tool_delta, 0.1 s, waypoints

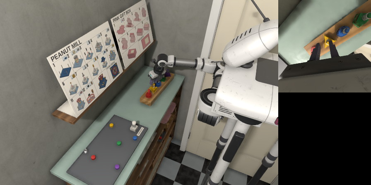R 108 889 1186, -19 95 25, 80 0 60, 29. Base. Camera 1015, 1 64 77, 100 -1 0

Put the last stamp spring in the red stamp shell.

R486430486499499502503 B500500500
